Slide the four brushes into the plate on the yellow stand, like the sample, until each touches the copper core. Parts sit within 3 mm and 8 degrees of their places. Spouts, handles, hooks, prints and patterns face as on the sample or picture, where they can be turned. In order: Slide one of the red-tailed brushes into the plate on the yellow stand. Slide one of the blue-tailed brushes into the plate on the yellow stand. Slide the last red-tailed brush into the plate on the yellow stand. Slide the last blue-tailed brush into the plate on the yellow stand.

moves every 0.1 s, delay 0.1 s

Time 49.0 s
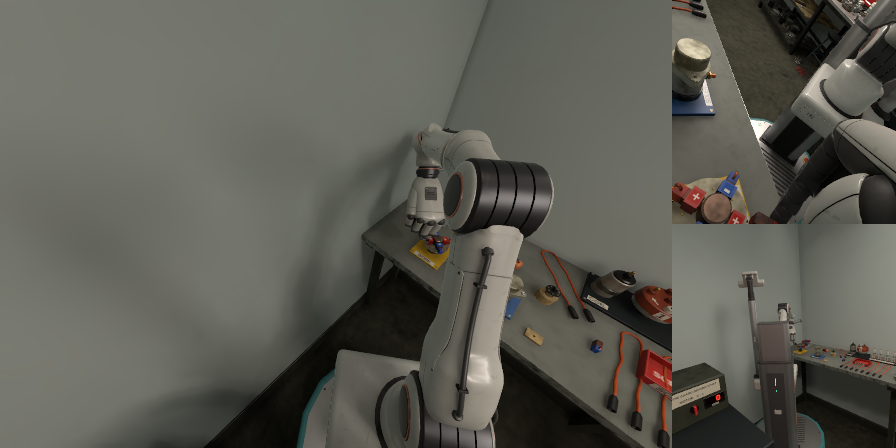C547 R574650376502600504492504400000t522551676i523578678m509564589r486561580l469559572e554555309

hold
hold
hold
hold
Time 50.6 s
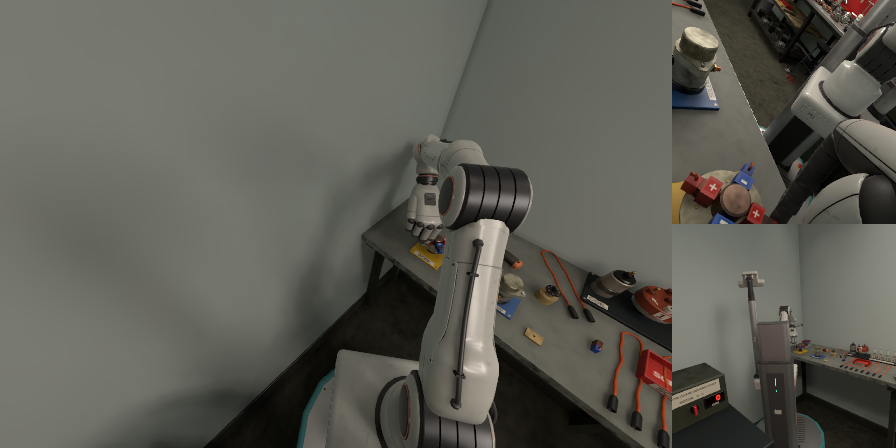C547 R577657376500600498491498400000t522551676i523578678m509564589r486561580l469559572e557560315

R506499499
R505499499
R504499499
hold
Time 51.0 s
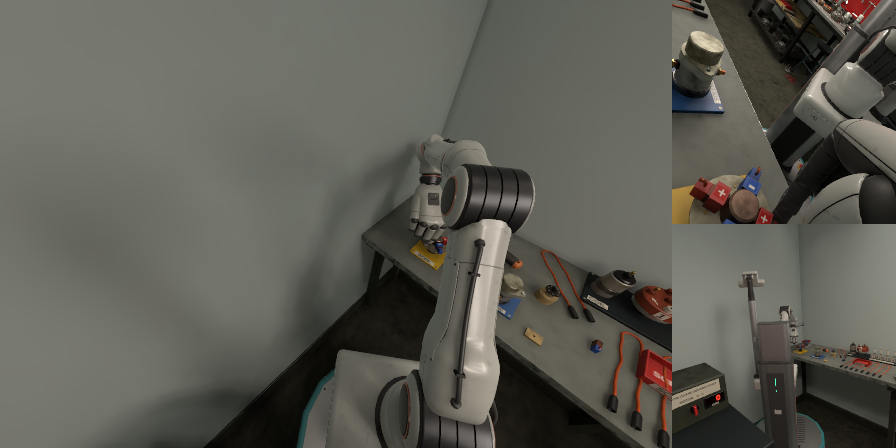C547 R579657376500600498491498400000t522551676i523578678m509564589r486561580l469559572e558561316

R502499499
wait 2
Rt502512497i502487496
R503499499t501503499i501496499
Rt500499500i500501500
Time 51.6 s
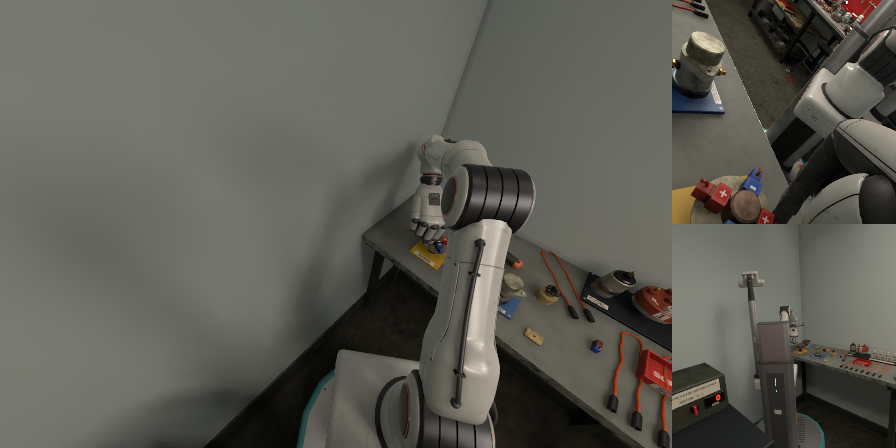C547 R580657376500600498491498400000t521551676i523579678m509564589r486561580l469559572e558561316

R503498499t501499500
R502490499502500499500t501499500i500502500
R502479497504499499500t501498500
R505465493507498498500t501494500i499507499m500500503r500499502l500499502
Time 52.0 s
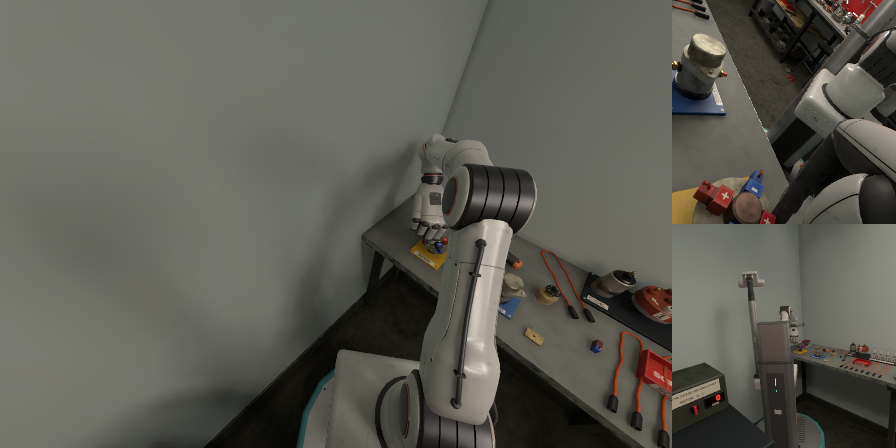C547 R580655376500600499491499400003t521549676i523582679m509564589r486561580l469559572e558560314

R511458487508496497500t500488500i498514499m500497506r500499505l501498505
R522466475507492495500t500488501i499515500m500498511r500498505l502496506
R533479464504488494500t500493500i499509500m499500507r500498509l501498507
R540488459503486493500t500498500m499501506r500498507
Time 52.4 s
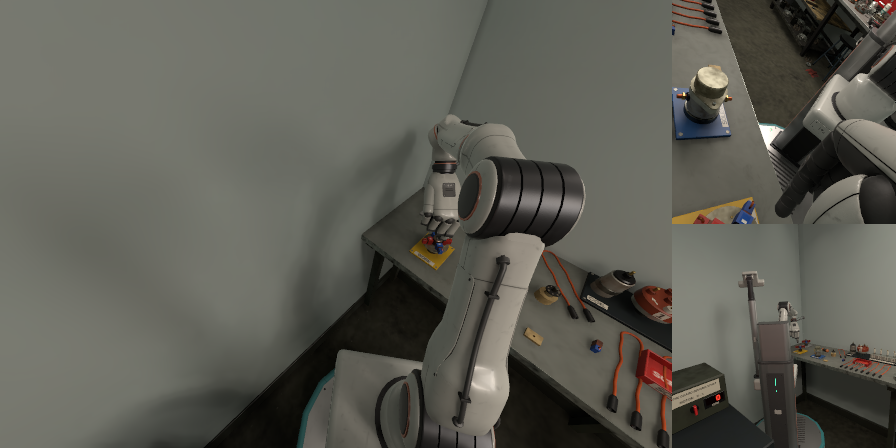C547 R586640371504599510499510401019t521538676i522594678m509562596r486559584l469557577e556549300

R541493459502486493500r500499507l500500505
R541496458501487493500m500500503r500500503
R541498458500488493500m500500503r500500502
R541499457500489493500m500500503l501500502
